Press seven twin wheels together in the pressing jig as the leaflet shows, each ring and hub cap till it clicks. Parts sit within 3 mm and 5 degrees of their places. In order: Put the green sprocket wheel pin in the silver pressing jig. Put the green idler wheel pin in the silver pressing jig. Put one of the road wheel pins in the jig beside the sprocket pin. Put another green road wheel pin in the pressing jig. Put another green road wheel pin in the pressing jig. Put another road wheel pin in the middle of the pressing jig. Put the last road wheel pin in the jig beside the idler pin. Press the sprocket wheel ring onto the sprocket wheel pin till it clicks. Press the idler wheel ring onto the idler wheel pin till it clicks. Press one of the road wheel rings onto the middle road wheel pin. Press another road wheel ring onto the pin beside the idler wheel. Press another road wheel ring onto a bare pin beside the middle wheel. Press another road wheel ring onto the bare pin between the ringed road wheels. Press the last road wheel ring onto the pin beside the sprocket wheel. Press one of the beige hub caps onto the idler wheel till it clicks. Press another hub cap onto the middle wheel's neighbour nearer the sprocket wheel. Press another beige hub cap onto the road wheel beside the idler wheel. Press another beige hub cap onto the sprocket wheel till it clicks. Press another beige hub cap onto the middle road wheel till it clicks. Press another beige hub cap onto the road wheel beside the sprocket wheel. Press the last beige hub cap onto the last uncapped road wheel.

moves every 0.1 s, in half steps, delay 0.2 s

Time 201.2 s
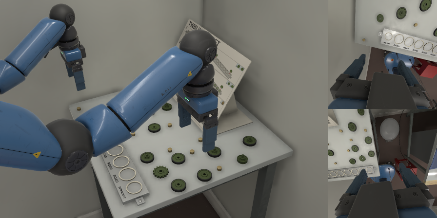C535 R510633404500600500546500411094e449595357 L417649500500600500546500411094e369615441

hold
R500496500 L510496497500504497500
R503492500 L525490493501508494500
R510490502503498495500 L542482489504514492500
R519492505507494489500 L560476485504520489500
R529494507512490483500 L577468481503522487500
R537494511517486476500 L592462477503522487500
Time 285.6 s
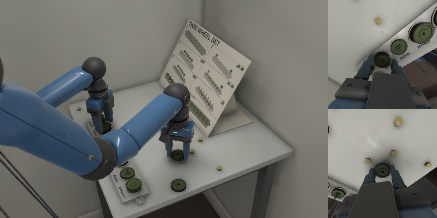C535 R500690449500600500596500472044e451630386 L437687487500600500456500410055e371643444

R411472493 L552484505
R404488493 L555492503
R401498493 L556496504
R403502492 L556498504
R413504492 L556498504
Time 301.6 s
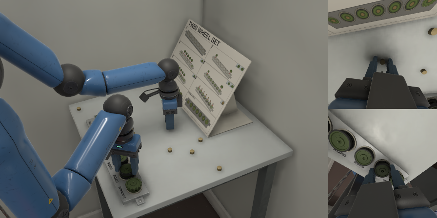C535 R461688432500600499596500472045e427642360 L495695493500600500506500400029e421625464

R500518500
R500520500
R500520500
R500520500
R500520500500500500510
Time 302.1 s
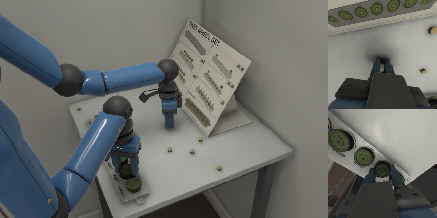C535 R460689432500600500596500472045e427642360 L494695492500600500506500400014e421625464

R500512500
R500504500
R500500500
hold
hold
hold
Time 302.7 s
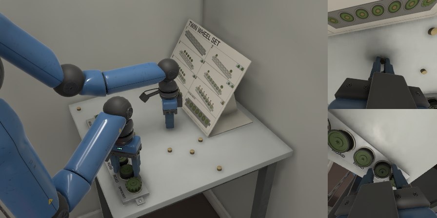C535 R460689432500600500596500472055e427642360 L495695493500600500506500400014e421625464

hold
hold
R500492500 L500490500
R503482500 L499478498
R508472501500504500500 L494460499
R518468501500508500500 L486450501
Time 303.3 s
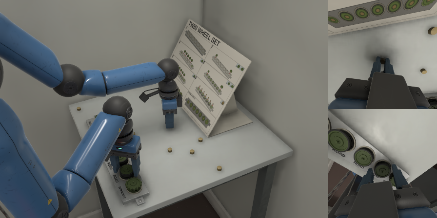C535 R460689432500600500596500472055e427642360 L495694493499600500506500400014e421625464

R541474501500512500500 L459448506
R565482506500514500474 L433452508500500500500
R575490505500514500500 L416470509
R578494506500514500500 L407488511
R578498506500516500500 L405498510
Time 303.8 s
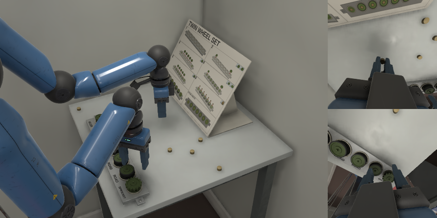C535 R470682432500600500593500464055e431641365 L486681494500600500506500400014e413631462

R576498504499516498500 L403500512
R576500504499514498500 L404500513
R576500504500514500500 L406500512
R576498504502514499500 L405502510
R576498504500514497500 L405504510
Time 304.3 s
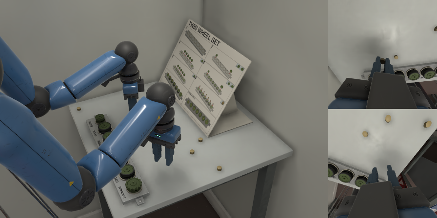C535 R491681434499600500587500451029e442638373 L460680497501600500506500400014e393639457

R578500506499514498500 L416504509
R578500506500516500500 L428504508
R576500504502516499500 L443508508
R575502503502514499500 L456512506
R568506503499514498500 L474512502
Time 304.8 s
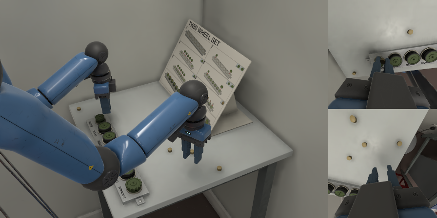C535 R513681435499600500579500439029e455631381 L436680500500600500506500400014e377643450

R558510503499514498500 L488512501
R544514504502512499500 L496510501
R530518502502510499500 L499508498
R516516501
R504512499 L500500500
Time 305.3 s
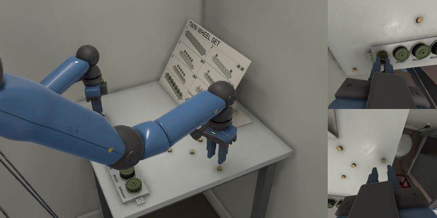C535 R530684436499600500571500429029e468622386 L430684501500600500506500400014e373643447

R500508500
R500504500
hold
R500500500
hold
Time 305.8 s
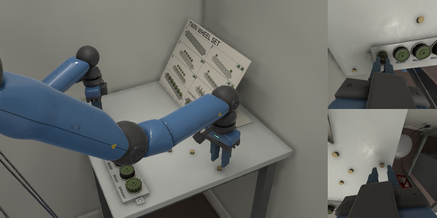C535 R532687436500600500569500428029e470620387 L430684500500600500506500400014e373643447

hold
R498512501 L499502498
R498524501 L499506498
R501530502 L500510500
R500530500500500500471 L500510500
R500522500 L500510500
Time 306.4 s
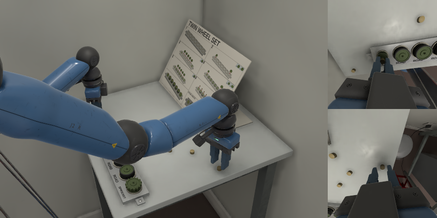C535 R532691436500600500569500428029e470620387 L430685500500600500506500400014e373643447

R500512500 L500510500
L500510500
R500502500 L500512500
hold
hold
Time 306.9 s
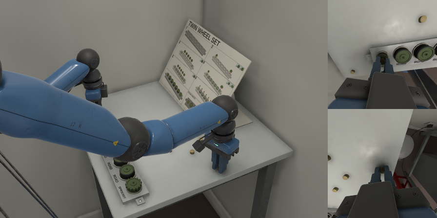C535 R532695436500600500569500428014e471619388 L430686500500600500506500400014e373643446

L500506500
L500502500
L500500500
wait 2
R500490500 L500500500500500500510
R498476501
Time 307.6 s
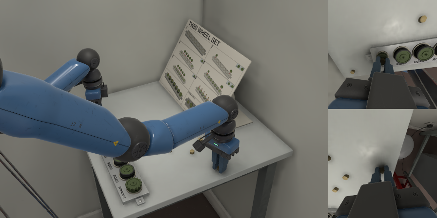C535 R532695436500600500569500428014e471619388 L430686500500600500506500400014e373643446

R494460502
R483450501
R455448504
R429452509
R412470510 L500498500
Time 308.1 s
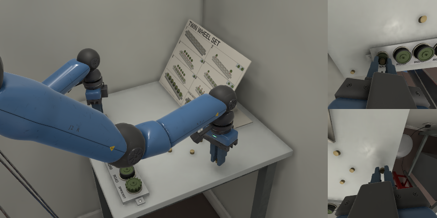C535 R530685437500600500569500428014e468622387 L430687500500600500506500400024e373643446

R405488510 L500496500
R400498511 L500490500
R400500511 L498484501
R402502510 L492480509500496500500
R403502512 L481482517500492500505
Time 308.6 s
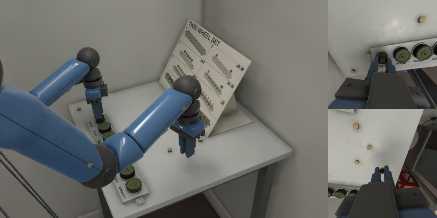C535 R504680440501600500569500428014e453632382 L430685500500600500506500400024e373643447

R403502512 L469486529500488500500
R402500510 L462492536500486500500
R402500510 L459496539500486500500
R406502512 L458498540500486500500
R415504510 L458498540500486500500
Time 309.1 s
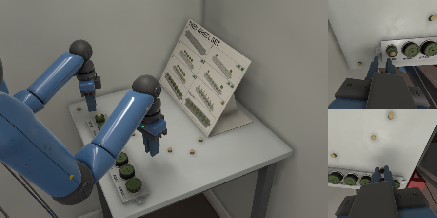C535 R477680443500600500569500428014e439638376 L423681508500600500516500401024e373643448

R426504509 L459500539501486502500
R441508505 L461504541501484502500
R456510506 L461506538500484500500
R472512504 L464508532500486500500
R487514500 L471512528501486502500
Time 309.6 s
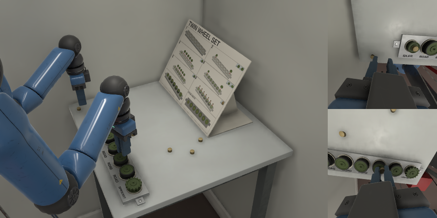C535 R457681445500600500569500428014e431640372 L411682519500600500530499405029e374643450

R497510500 L480516520501488502500
R498506501 L488518514501492502500
L494516505500496500500
L498510501
R500500500 L500506500
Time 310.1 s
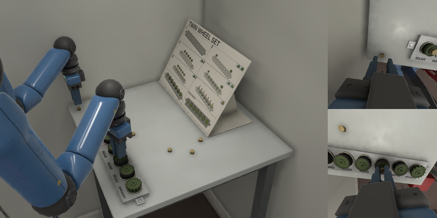C535 R454684445500600500569500428014e430640371 L405686525500600500540500408029e374642453

hold
hold
hold
R500502500 L499512498
R500506500 L500526497
R500508500 L502532499
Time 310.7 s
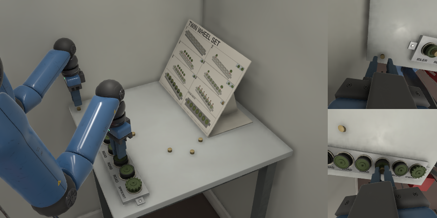C535 R454684445500600500569500428014e430640371 L405687525500600500540500408029e374642453

R500510500 L500530500500500500471
R500510500 L500522500
R500510500 L500512500
R500512500
R500512500 L500502500
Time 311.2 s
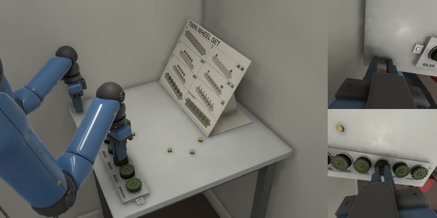C535 R454686446500600500569500428014e429640371 L405695525500600500540499408027e374643452

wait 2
R500506500
R500502500
hold
R500500500
hold
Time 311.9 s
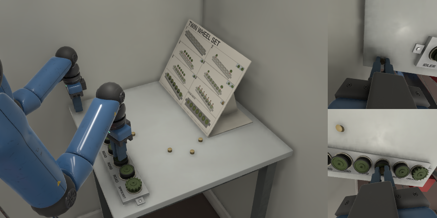C535 R454686446500600500569500428014e429640371 L405695524500600500540500408014e374643451

hold
R500500500500500500510 L500490500
L500480500
L503464498500502500500
L508452491500506500500
L522448473500510500500
L537452456500512500500
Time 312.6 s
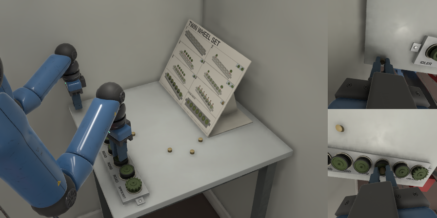C535 R454687446500600500569500428024e429640371 L405691524500600500539500408014e374643452

R500498500 L547468443500512500500
R500494500 L551484435500512500500
R503484500 L554494433500512500500
R510476503 L554498433497514500500
R529478511 L554502433497514500500
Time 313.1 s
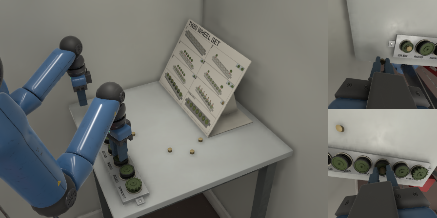C535 R454686446500600500569500428024e429640371 L416680512500600501529501404014e373643447

R552486518500500500505 L554504436499512498500
R574492527 L550504441499512498500
R587496531 L544506449499512498500
R592498530 L534510459499512498500
R589500530 L524512469499512498500
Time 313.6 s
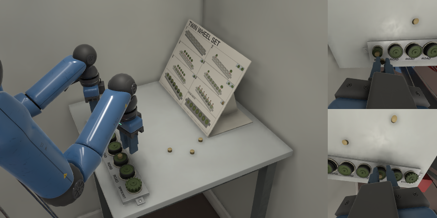C535 R465681450500600500569500428024e434638377 L430680494500600500517500402014e371643445

R579504527 L514512482500510500500
R568508523 L507512492500508500500
R552514518 L502508499
R537518515 L500504500
R520518507 L499502498
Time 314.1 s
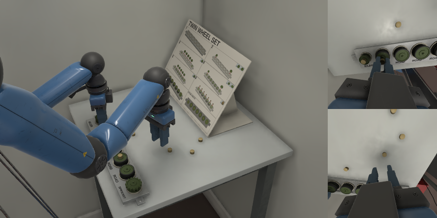C535 R488682457499600500569500428029e447630389 L436683487500600500507500400014e371643444

R507516502 L499502498
R503510500
R500504500
hold
hold
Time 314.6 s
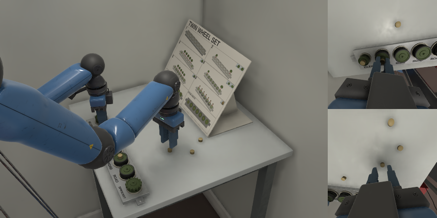C535 R494687459500600500569500428029e450628392 L436684487500600500507500400014e370643444

hold
R501512502 L500502500
R502524503 L500506500
R503530500 L500508500
R502530499500500500471 L500508500
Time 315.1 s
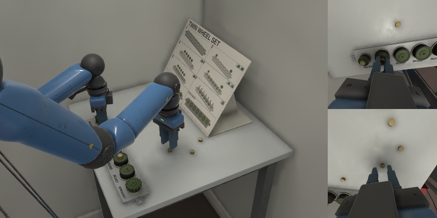C535 R494689460500600500569500428029e450627392 L436685487500600500507500400014e370643444

R499524498 L500510500
R500512500 L500510500
R500506500 L500510500
L500514500
hold
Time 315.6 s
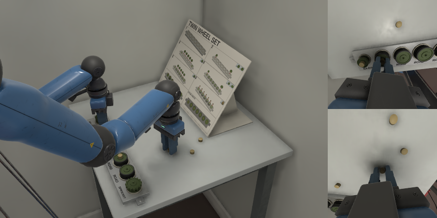C535 R494695459500600500569500428015e451627393 L436686487500600500507500400014e370643444

L500510500
L500506500
L500502500
L500500500
hold
hold
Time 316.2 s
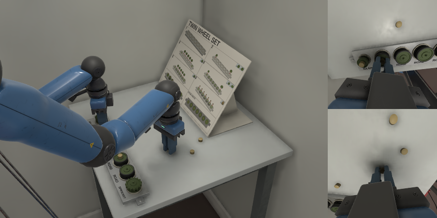C535 R494695459500600500569500428014e451627393 L436687487500600500507500400014e370643444

R500494500 L500500500500502500510
R500484500
R500472500
R496462495
R488454484
R481452472
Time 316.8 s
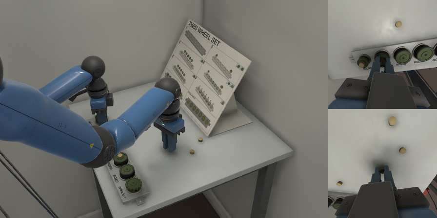C535 R494692459500600500569500428014e450627393 L436687487500600500506500400024e370643444

R473462458 L499496498
R467474450 L500492500
R464486447 L503484498
R463494445 L512478496
R463498442 L535478486
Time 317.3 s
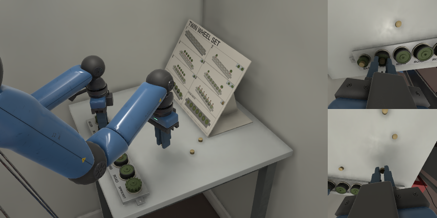C535 R488681451500600501569500428014e445633384 L436686487500600500506500400024e370643444

R464500444 L557484476500500500505
R464502444 L578492467
R462502444 L593496464
R463502445 L599498462
R466502446 L598498460
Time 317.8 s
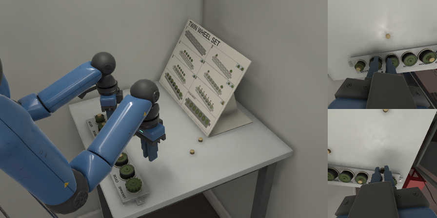C535 R478680435500600500569500428014e436640370 L448681482500600500506500400024e378643448

R467504450 L598498460
R471506456 L598498460
R478510469 L598500460
R485512477 L599500462
R492512486 L599500462
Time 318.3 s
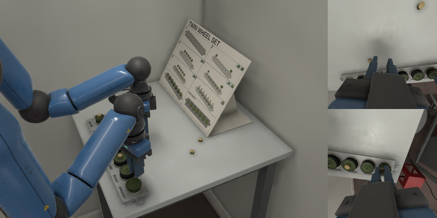C535 R469681421500600500569500428014e427643356 L475681471500600500506500400029e400638452

R496510495 L598500463
R499508498 L587504466
R500504500 L574508471
R500502500 L559512478
L543516484
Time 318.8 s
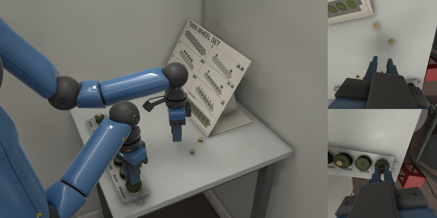C535 R466684418500600500569500428014e424643352 L502682460499600500506500400029e423626451

L524518492
L509518498
L503512500
L500506500
hold
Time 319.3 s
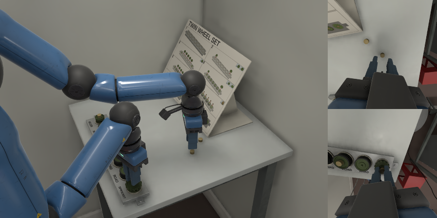C535 R467684418500600500569500428014e424643352 L512686456500600500506500400029e433618449

hold
hold
R498502501 L500512500
R498506501 L501524502
R498508501 L503530500
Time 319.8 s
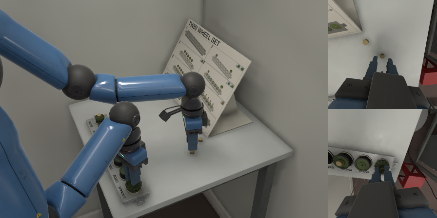C535 R466684418500600500569500428014e424643352 L512687456500600500506500400029e433618449

R500510500 L500530500500500500471
R500510500 L499522498
R500510500 L500512500
R500510500
R500512500 L500502500
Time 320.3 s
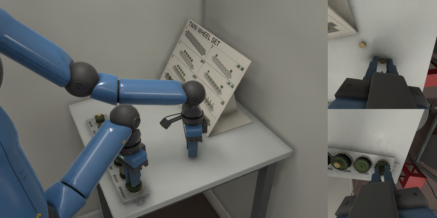C535 R466686418500600500569500428014e424643352 L512695456500600500506500400028e435616450

hold
hold
R500506500
R500502500
R500500500
hold
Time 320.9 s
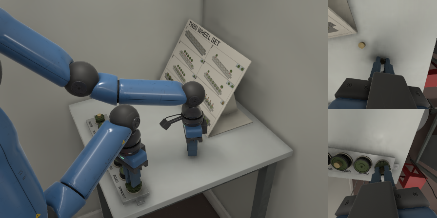C535 R466687418500600500569500428014e424643352 L512695456500600500506500400014e435616450

hold
R500500500500500500510 L500488500
L498474501
L491456502
L478446501
L448448502
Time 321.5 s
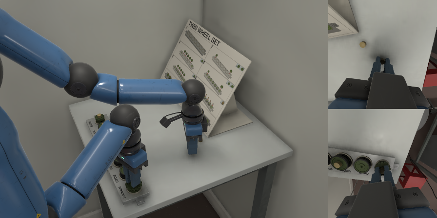C535 R466686418500600500569500428014e424643352 L512692456500600500506500400014e434617450

L420456504
L401474506
L394490506
L390500504
L390502504
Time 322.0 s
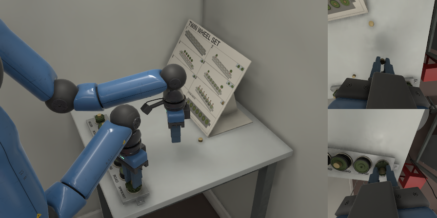C535 R466687418500600500569500428024e424643352 L496680457501600500506500400014e416630449

R500498500 L391502506
R500494500 L392502505
R501484502 L401504506
R504476505 L414506506
R520474520500502497500 L431508502
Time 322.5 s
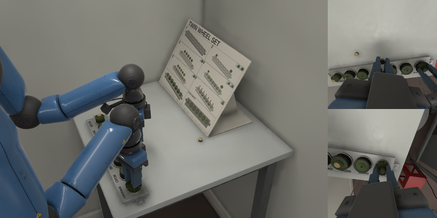C535 R466686418500600500569500428024e424643352 L466680458501600500506500400014e389641447

R539478538504504495505 L448510502
R558486556507504492500 L467512503
R571492566508504491500 L484514502
R576496570509506488500 L494512499
R575498571509506488500 L497508500
